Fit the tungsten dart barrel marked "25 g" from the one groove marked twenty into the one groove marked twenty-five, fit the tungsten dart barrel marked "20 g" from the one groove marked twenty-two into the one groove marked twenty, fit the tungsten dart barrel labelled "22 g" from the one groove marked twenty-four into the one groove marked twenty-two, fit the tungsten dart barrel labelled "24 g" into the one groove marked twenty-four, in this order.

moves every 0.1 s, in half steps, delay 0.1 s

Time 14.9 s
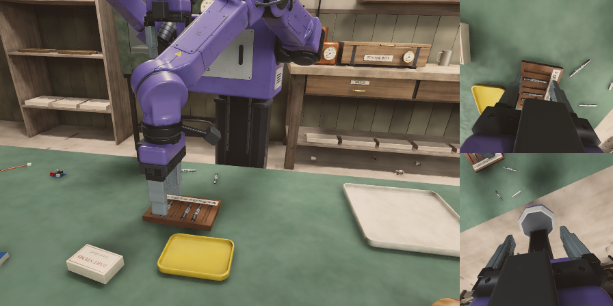C523 R463516437500600500406500535094e398459490 L471577367500600500520500598059e517481424

L500510498
L500508500
L500508500
hold
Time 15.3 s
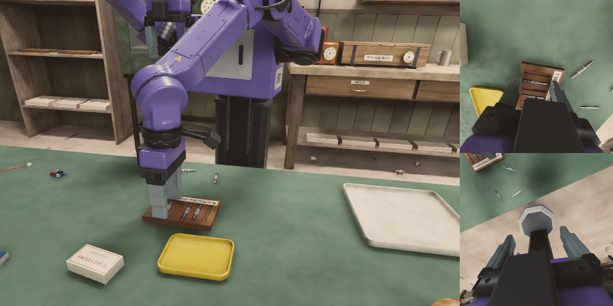C523 R463516437500600500406500535094e398459490 L471578367500600500520500598059e517482423

L500502500500498500487
L500502500
L500502500500500500500
hold
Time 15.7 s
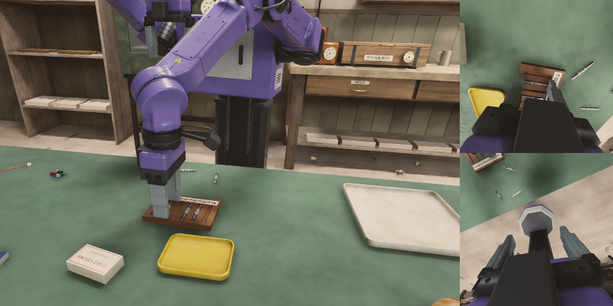C523 R463516437500600500406500535094e398459490 L471579367500600500520500598049e517482423

L502502500500500500496
hold
hold
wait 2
L500492500
